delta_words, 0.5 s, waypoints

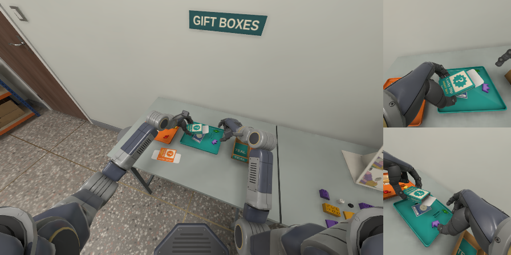R 144 525 427, -35 91 24, -3 -27 96, 38, tips 15 11 125, 15 84 126, 6 43 74, -10 40 66, -21 39 59. L -8 554 480, 49 87 -2, -8 2 -100, 53, tips 15 -12 124, 24 -80 125, 7 -79 125, -10 -43 56, -22 -41 51. Base. Head 0 49. Camera 649, 0 75 66, 100 0 0

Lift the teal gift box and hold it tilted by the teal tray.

R left 60 down 30 away 59 tipnear 1 ccw 35 close 6t500503500i500496500m500501499r500500500l501500500 L left 32 down 7 away 42 tipaway 3 ccw 22 tipright 20 close 15t500490499i500503500m499506499r500500500l501501501 B500500500 E501500
